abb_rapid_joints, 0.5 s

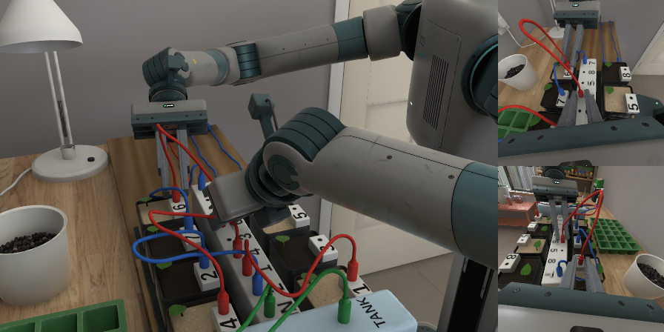R joints 74 15 -71 89 -74 51 -36, 597 199 133, -12 86 -50, 99 13 0, 19. L joints 107 82 -106 127 -73 46 -21, 518 286 129, 35 -62 -70, -87 -50 0, 19. Torso joints 693. Base. Camera 499 879 520, -3 -89 -46, -100 3 -1
T_ROB_R: MoveAbsJ [74.1,15.2,-71.3,89.0,-74.1,51.1,-36.3], vmax, fine, tool0;
T_ROB_R: g_MoveTo 18.5;
T_ROB_L: MoveAbsJ [107.0,81.5,-105.9,127.0,-72.5,46.0,-21.4], vmax, fine, tool0;
T_ROB_L: g_MoveTo 18.6;
Set_torso [692.9];
Set_base [0.0,0.0,0.0];

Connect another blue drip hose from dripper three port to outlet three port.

T_ROB_R: MoveAbsJ [78.8,20.9,-69.6,93.0,-71.4,56.3,-33.2], vmax, fine, tool0;
T_ROB_L: MoveAbsJ [112.0,83.6,-100.8,126.8,-68.1,55.9,-20.3], vmax, fine, tool0;
Set_base [0.1,-0.2,0.0];
